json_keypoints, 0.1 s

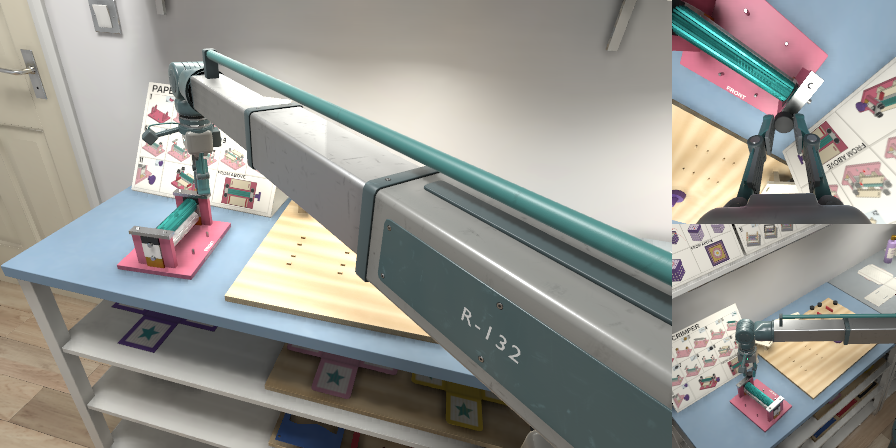R 742 -629 119, 2 2 -100, 65 -76 0, 24. Base. Camera 279 109 529, 17 -84 -52, -97 -23 5
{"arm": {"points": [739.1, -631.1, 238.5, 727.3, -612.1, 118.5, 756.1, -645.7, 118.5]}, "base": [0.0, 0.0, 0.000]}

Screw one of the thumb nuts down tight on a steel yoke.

{"arm": {"points": [738.9, -629.9, 237.5, 741.0, -619.2, 117.6, 742.9, -639.2, 117.6]}, "base": [-0.3, 0.1, 0.000]}
